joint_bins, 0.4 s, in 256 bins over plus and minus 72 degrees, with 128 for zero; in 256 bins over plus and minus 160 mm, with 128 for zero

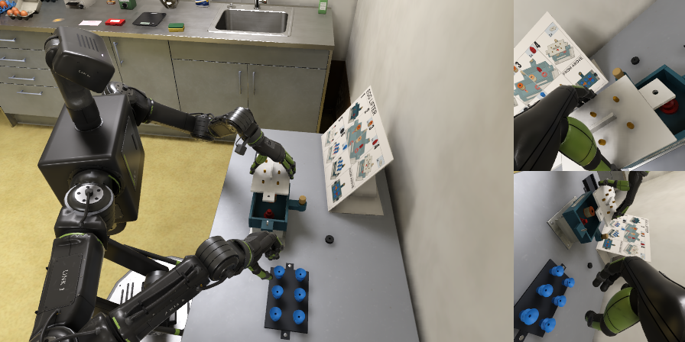R joints 76 92 -69 123 97 -47 -50, 432 -336 202, 49 -18 -85, 35 94 1, 39, tips 15 20 124, 24 73 125, 6 74 125, -10 40 66, -21 39 60. L joints 52 14 -44 107 28 -101 37, 506 27 144, 0 0 -100, -96 28 0, 96, tips 15 18 120, 21 -112 120, 4 -112 123, -12 -112 120, -28 -104 102. Torso joints 447. Base. Camera 329 -750 938, 11 70 -70, 99 -15 1

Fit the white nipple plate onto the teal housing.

128 128 128 128 128 128 128 103 128 128 128 128 128 128 128 128 128 128 128 128 128 128 128 128 129 128 128 128 128 128 255 128 129 128 128 128 128 128 129 128 128 128 128 128 128 128 128 128 128 128
